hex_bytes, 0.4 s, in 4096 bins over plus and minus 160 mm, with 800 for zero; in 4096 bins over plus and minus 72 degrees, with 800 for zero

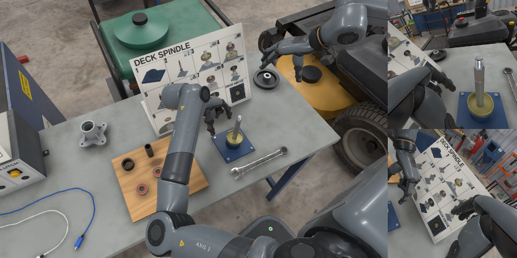R 268 576 567, -1 100 1, -83 -1 55, 96, tips 17 -13 122, 29 106 123, 6 107 125, -18 107 121. L 79 719 466, 30 92 -26, -60 -3 -80, 48, tips 17 -2 124, 27 -90 125, 6 -44 75, -13 -40 66. Base. Camera 822, -1 85 52, 100 1 0

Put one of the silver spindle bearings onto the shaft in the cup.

800800800800800800000800800800800800800800800800800800800721AE86E28AC82865B810800800800800800800800800800800800800800800800
